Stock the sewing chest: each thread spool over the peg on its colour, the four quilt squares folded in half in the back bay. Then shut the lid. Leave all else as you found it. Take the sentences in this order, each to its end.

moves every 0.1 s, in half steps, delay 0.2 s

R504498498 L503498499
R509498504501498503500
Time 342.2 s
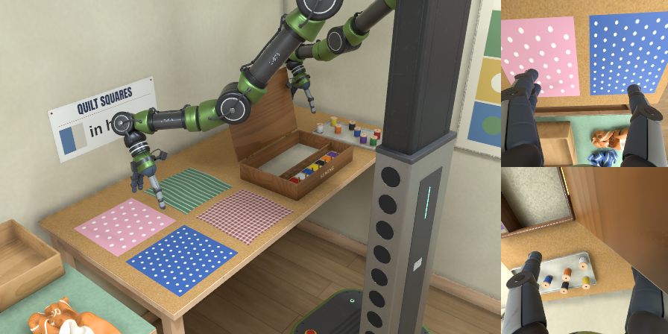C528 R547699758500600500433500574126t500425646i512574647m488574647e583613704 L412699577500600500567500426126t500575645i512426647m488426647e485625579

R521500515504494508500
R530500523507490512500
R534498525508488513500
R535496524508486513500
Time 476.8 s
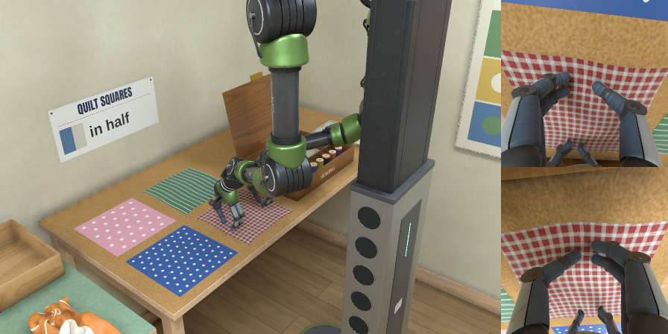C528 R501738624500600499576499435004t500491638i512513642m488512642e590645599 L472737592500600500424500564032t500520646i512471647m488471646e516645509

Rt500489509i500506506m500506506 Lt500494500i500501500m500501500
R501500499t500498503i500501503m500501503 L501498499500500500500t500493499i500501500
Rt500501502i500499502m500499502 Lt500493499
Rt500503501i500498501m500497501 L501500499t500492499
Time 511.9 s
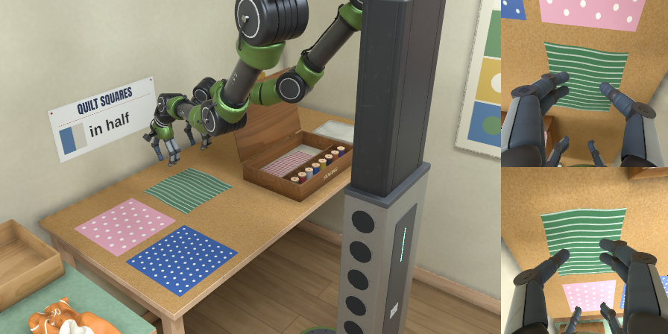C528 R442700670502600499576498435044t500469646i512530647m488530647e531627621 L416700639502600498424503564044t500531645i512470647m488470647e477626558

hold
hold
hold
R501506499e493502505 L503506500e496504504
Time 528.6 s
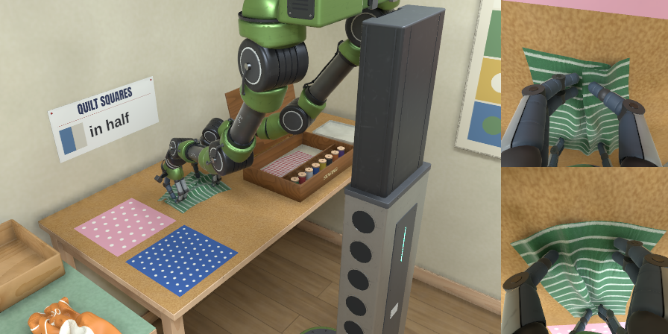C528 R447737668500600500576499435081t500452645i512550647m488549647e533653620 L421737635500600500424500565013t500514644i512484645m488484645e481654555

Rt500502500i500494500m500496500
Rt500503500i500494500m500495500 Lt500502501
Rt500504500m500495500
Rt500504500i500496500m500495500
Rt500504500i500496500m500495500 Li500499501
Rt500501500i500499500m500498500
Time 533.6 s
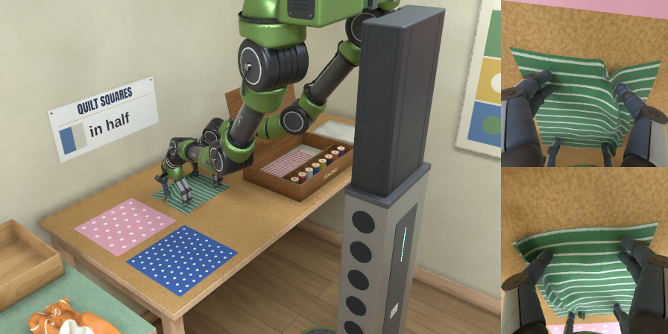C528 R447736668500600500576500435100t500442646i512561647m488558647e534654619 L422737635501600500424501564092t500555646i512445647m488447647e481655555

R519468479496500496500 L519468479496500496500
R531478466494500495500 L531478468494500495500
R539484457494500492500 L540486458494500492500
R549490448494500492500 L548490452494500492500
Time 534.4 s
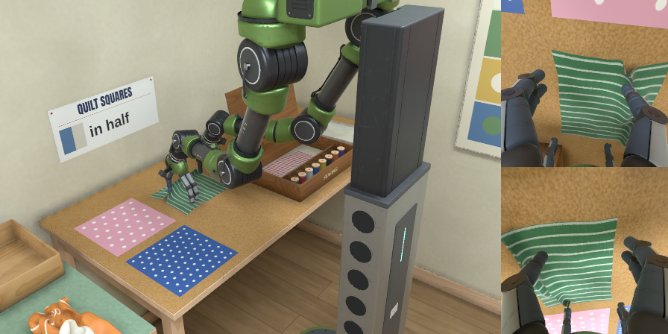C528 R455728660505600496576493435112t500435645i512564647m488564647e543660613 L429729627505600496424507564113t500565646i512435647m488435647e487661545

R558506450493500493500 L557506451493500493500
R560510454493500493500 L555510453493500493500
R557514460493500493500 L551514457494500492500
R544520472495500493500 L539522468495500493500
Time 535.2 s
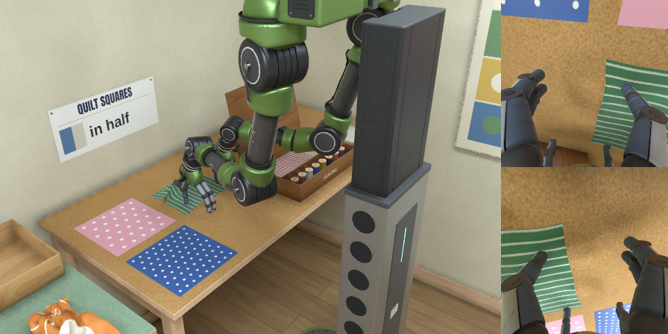C528 R471731646512599490575484436112t500435645i512564647m488564647e557666606 L445732612513599489425516564113t500565646i512435647m488435647e496667533

R501514499
Rt500499500 Lt500503500
Lt500502500
L501512499
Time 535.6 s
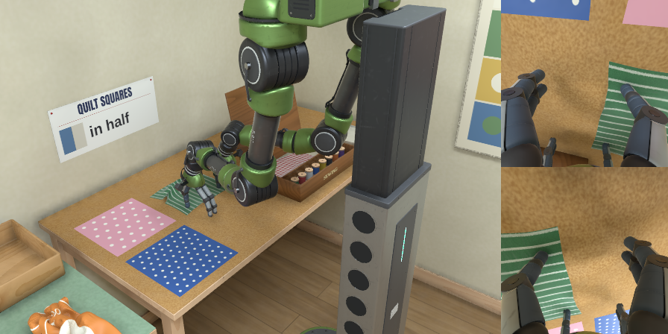C528 R472735645512599490575484436112t500435645i512564647m488564647e557666606 L446735612512599490424515563112t500565646i512435647m488435647e496667533

hold
R504506498 L504512496t500502499
R508506494t500498501 L509512492
R516506488 L515512486t500503499
R526506480 L523510480
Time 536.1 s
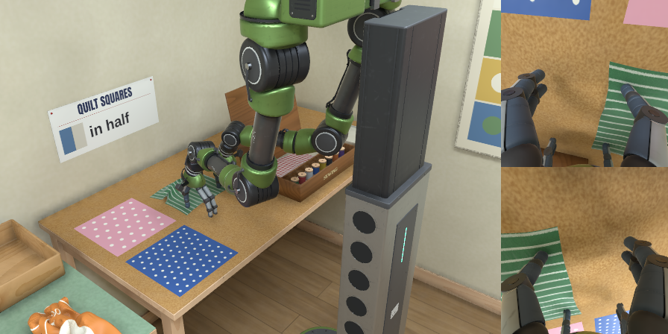C528 R472735645512599490575485436112t500435645i512564647m488564647e557666606 L446735612511599491424514563112t500565646i512435647m488435647e497667533

R531506474 L528510474
R537506471t500504501 L534508471t500497502
R539506468t500508502 L536506468t500492503
R541506466t500510502 L538506467t500489504
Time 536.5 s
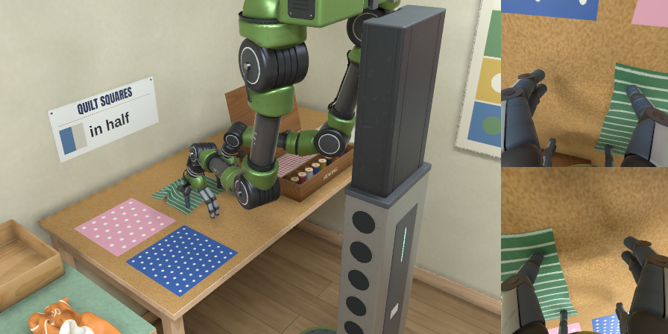C528 R474735643511599490575485436120t500427644i512564647m488564647e560667604 L448736610511599491424515564121t500573643i512435647m488435647e498668530

R541504466t500511502 L538506467t500487505
R539506468t500511502 L536508468t500486505
R536504468t500510502 L536508468t500485504
R535504470 L536508468t500485504
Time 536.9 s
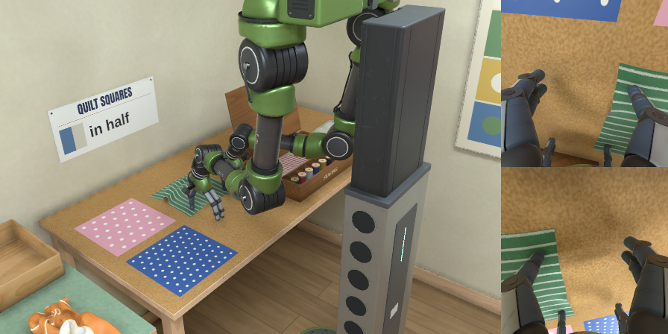C528 R479735639511599490575485436117t500430644i512564647m488564647e566669601 L452735606511599490424515564121t500573643i512435647m488435647e502669525

R534504471t500508502 L534508468t500484504
R530504476 L531510471t500485503
R524506482t500507502 L523510477t500485503
Rt500506502 Lt500486503
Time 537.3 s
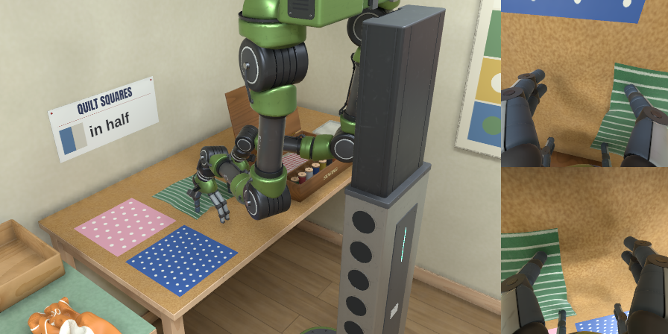C528 R485735634512599490575485436112t500435645i512564647m488564647e573670598 L458735602511599491424514564116t500568645i512435647m488435647e505670519

L511510488
hold
R507506495
Lt500487503
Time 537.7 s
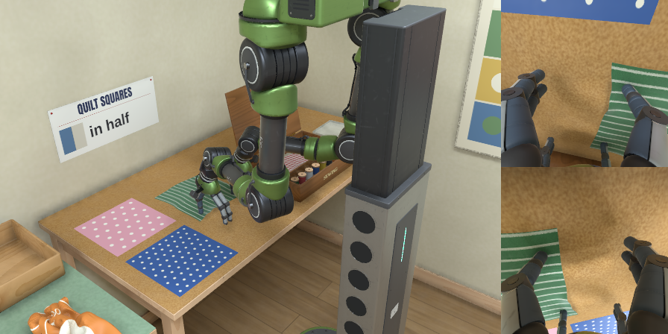C528 R486735633511599490575485436113t500434645i512564647m488564647e574670598 L459735601511599491424514564114t500566645i512435647m488435647e506670518

R507504495t500506503 L508508491
R507496495497500497500 L508500491496500496500
R507486495499500499500 L508492491497500497500
R507478495500500500500 L507482493499500499500t500489502
R505472497501500501500t500504500 L505476494501500501500t500494501
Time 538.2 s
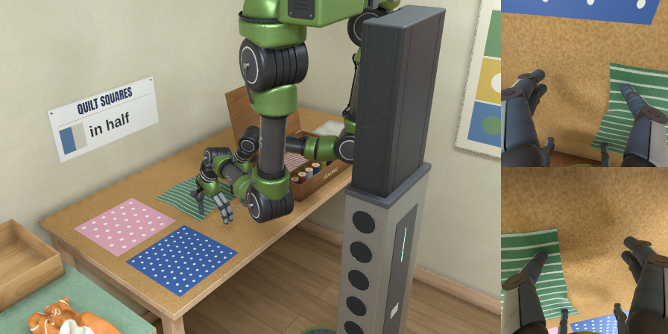C528 R487735633511599490575485436112t500435647i512564647m488564647e575670598 L459735601511599491424514564110t500562647i512435647m488435647e506670518

Rt500497498 L503478497t500506499
R501486499501500501500t500495498 Lt500511498
Rt500495498 Lt500510498
Rt500497499
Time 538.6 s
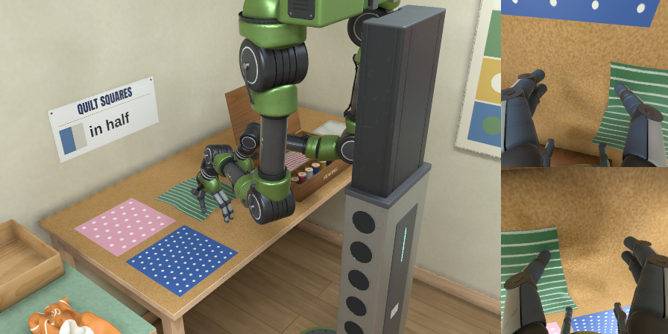C528 R487731632511599491575486436109t500438647i512564647m488564647e576670597 L460732600510599491424514564105t500557648i512435647m488435647e507670517

L500498500t500503499
hold
hold
hold
R500500497
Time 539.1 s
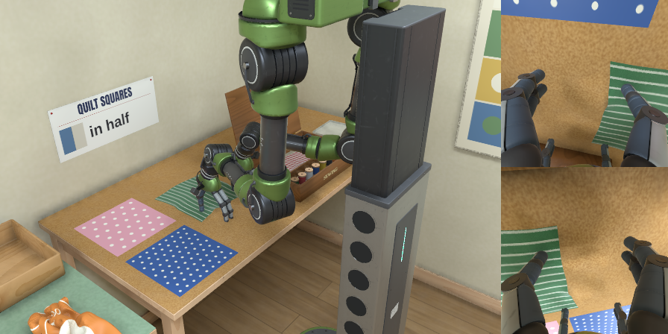C528 R487731632511599491575486436113t500435646i512564647m488564647e576670597 L460732600511599491424514564114t500566646i512435647m488435647e507670517

hold
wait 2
R493496505t500504500i500496500m500497500 L493496505t500496500i500503500m500503500
R484492512501500501500t500512500i500488500m500489500 L485492514501500501500t500488500i500511500m500511500
R470488522503500503500t500512500i500488500 L473488524503500503500t500488500m500511500
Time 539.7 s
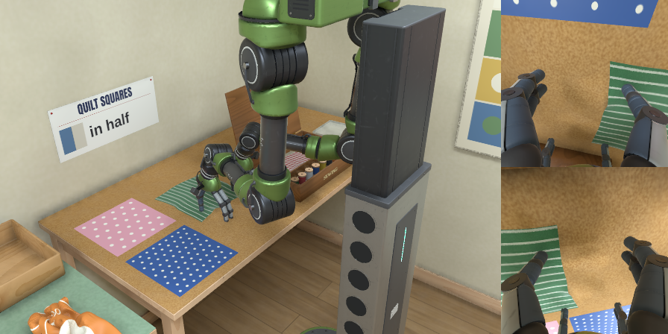C528 R487731632511599491575486436112t500435646i512564647m488564647e576670597 L460732600511599491424514564113t500566645i512435647m488435647e507670517

R461488529504500504500t500511500i500488500m500489500 L464486532t500488500i500510500m500511500
R454486534503500505500t500512500i500488500m500489500 L458484538504500504500t500488500i500511500m500511500
R451486537503500505500t500512500i500488500m500489500 L456484541503500505500t500488500i500511500m500511500
R451488537503500505500t500510500i500490500m500489500 L454486542503500505500t500490500i500511500m500511500
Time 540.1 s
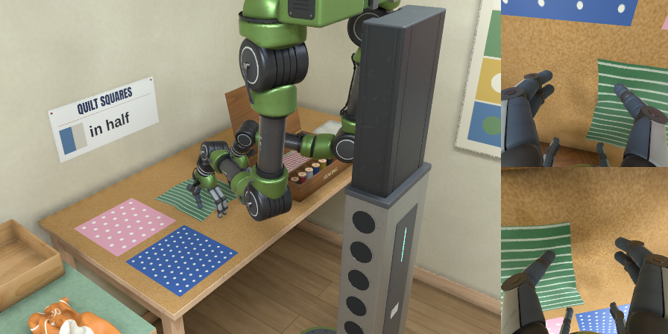C528 R482729636509599492576488436086t500448646i512551647m488552647e572670599 L455730604510599492424512564087t500552646i512447647m488448647e505670520

R453490538504500504500t500505500i500495500m500496500 L454488542503500505500t500495500i500504500m500505500
R453492538504500504500t500503500i500497500m500495500 L453492541504500504500t500497500i500504500m500505500
R454494539504500504500t500507499i500495499m500495499 L453494541504500504500t500497500m500502500
R454496539504500504500t500501500i500498500m500497500 L454496539504500504500t500487498i500510499m500510499
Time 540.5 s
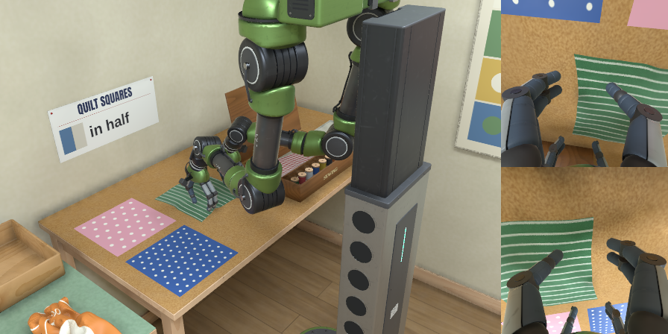C528 R474728642507600494576491436065t500459646i512540647m488541647e565669602 L448728611507600494424509564066t500541646i512457647m488458647e501668527

R453498541505500507500 L454498542505500507500t500497500i500502500m500502500
R453500541505500507500 L454500542505500507500t500503500i500501500
R454502542505500507500i500501500 L454502542505500507500
R454504542 L454504542
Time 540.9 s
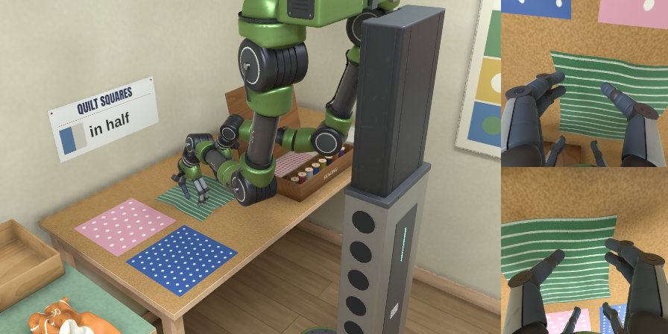C528 R466727649504600496576494435060t500461646i512538646m488538647e558667605 L440728618505600496424506564054t500534645i512463647m488464647e496667534

R456504541504500504500 L456504541504500504500t500501500
R462506536504500504500 L461506535504500504500
R472504529 L470504527504500504500
R483502517 L483502517
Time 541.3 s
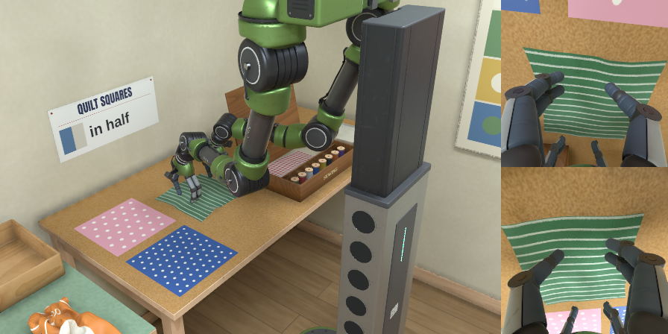C528 R459728656502600498576497435061t500461646i512538646m488538647e550664609 L433729625502600498424503564060t500539645i512462647m488462647e491664541

hold
hold
R501500499501500501500
hold
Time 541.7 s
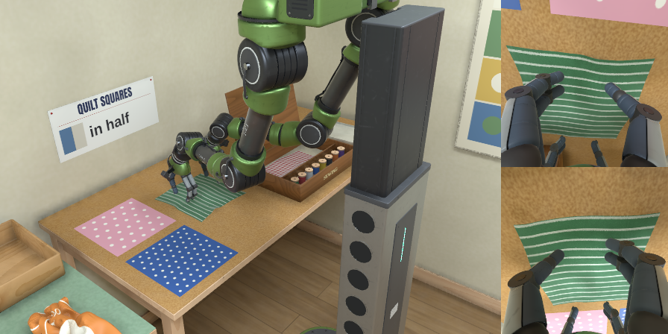C528 R455729659501600499576499435061t500461646i512539646m488538647e546662611 L429729628501600500424501564060t500539645i512462647m488462647e489662544

hold
hold
R504502498 L501504499
R507508498 L504508498
R511514499 L505516497
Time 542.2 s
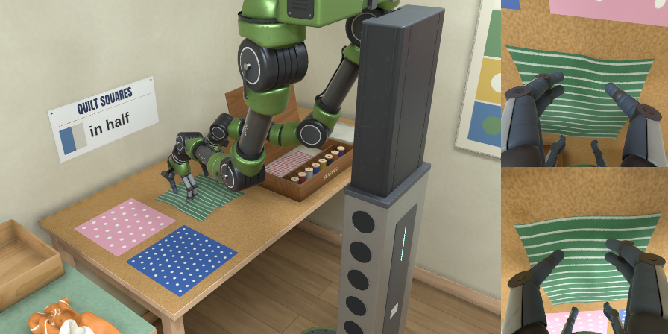C528 R455729659501600500576499435061t500461646i512539646m488538647e547662611 L429729628501600500424501564060t500539645i512462647m488462647e489662544

R511522499 L507522495
R508524500 L505526497
R506526500 L504526498
R503528500 L503526497
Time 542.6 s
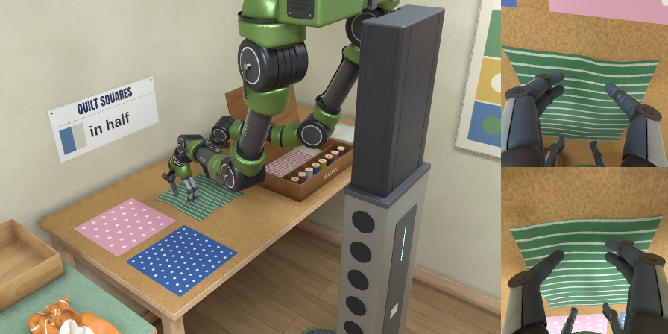C528 R457732659501600500576499435061t500461646i512539646m488538647e547663611 L430732627501600500424501564060t500539645i512462647m488462647e489662544

R503528500 L501526499
R501524499 L501524499
R501518499 L501518499
R501512499
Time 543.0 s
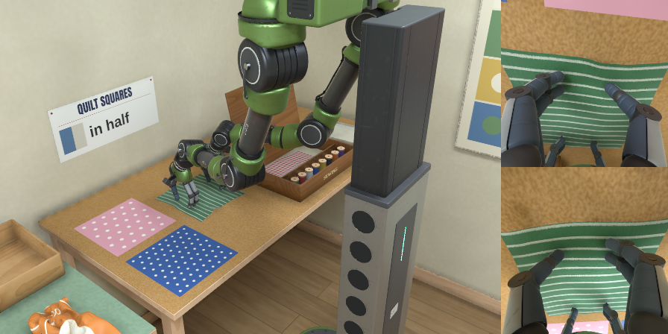C528 R457737659501600500576499435061t500461646i512539646m488538647e547662611 L430737627501600500424501564060t500539645i512462647m488462647e489662545

hold
L501510499
hold
Lm500499500
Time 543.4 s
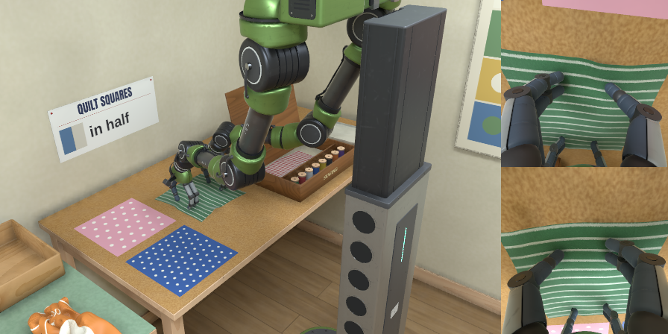C528 R457737659501600500576499435061t500460646i512539646m488539646e546662612 L430737627501600499424501565060t500539645i512462646m488462646e488661545

hold
R504510496t500505500i500495500m500495500 L504510496t500495500i500505500m500505500
R507510495 L507510495
R509510492 L509510492
R511510491t500505500m500495500 L511510491t500495500
R511510491t500505500i500495500m500495500 L511510491i500505500m500505500
R512510489t500501500i500495501m500495501 L512510489t500495500i500505500m500505500
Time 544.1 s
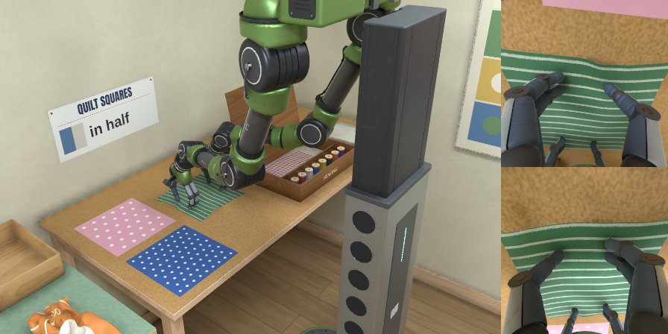C528 R457737659500600500576500435059t500461646i512537646m488537646e546662612 L430737627501600500424501565058t500538645i512463646m488463646e488661545

R512510489 L512510489t500495500
R512510489i500495501m500495501 L512510489i500504500m500505500
R511510491i500495500m500495500 L512510489t500499500i500504501
R511510491i500495500m500495500 L512510489i500504501m500504501
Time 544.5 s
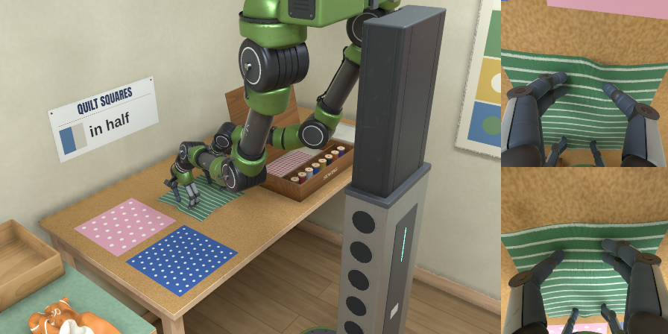C528 R458737658500600500576500435053t500462646i512532646m488532646e548663611 L431737626500600500424500565051t500536645i512467646m488467646e489662544

R511510491t500501500i500495500m500495500 L512510489i500504501m500504501
R511510491t500501500 L511510491t500499500i500504501m500504501
R511510491t500501500i500496501m500496501 L511510491i500504501m500504501
R509510492t500501500i500496501m500496501 L511510491i500504501m500504501
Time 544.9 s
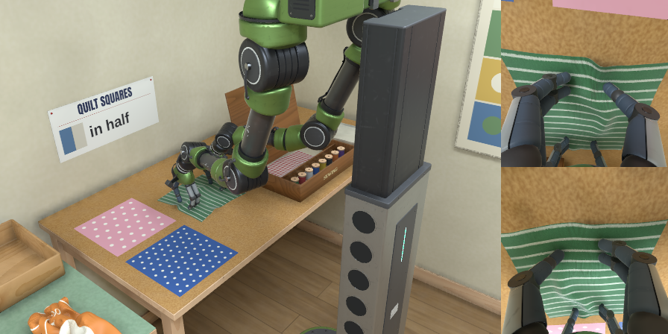C528 R459737657500600500576500435050t500461646i512527646m488527646e549663610 L432737625500600500424500565047t500537646i512472646m488473646e490663542

R509510492t500501500i500496501m500496501 L509510492t500499500i500504500m500504500
R509510492i500496501m500496501 L509510492i500504500m500504500
R509510492i500496500m500496500 L509510492i500504500m500504500
R509510492i500496500m500496500 L509510492t500499500m500504501
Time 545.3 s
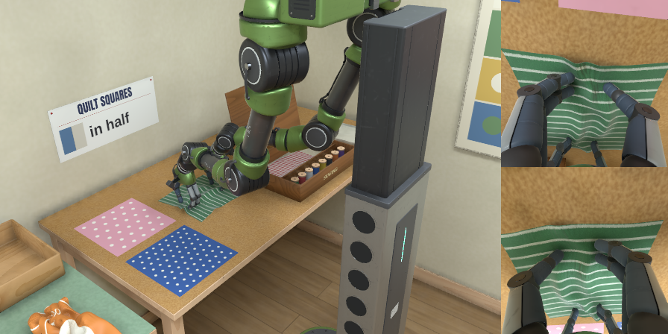C528 R460737656500600500576500435045t500460646i512522646m488522646e550664609 L433737625500600500424500565042t500537646i512478646m488478646e491663541

R509510492i500496500m500496500 L509510492t500499500i500504501m500504501
R509510492t500501500i500496501m500496501 L509510492t500499500m500504501
R509510492t500501500i500496501m500496501 L509510492i500504501m500504501
R509510492i500496501m500496501 L509510492i500504501m500504501
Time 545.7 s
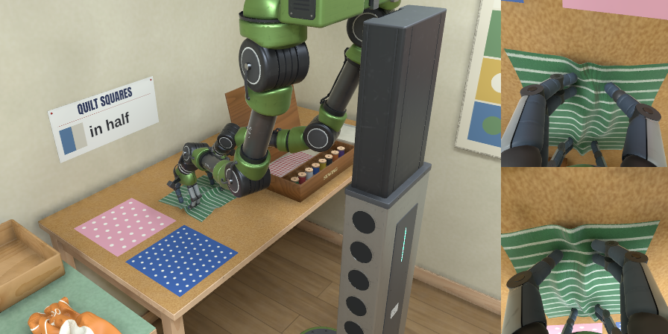C528 R461737655500600500576500435042t500459646i512518646m488518646e551664609 L434737624500600500424500565040t500539646i512482646m488482646e492664540

Ri500496501m500496501 Li500504501m500504501
Ri500496501m500496501 Li500504500m500505500
Ri500496500m500496500 Li500504500m500505500
Ri500495500m500495500 L503510497i500504500m500505500
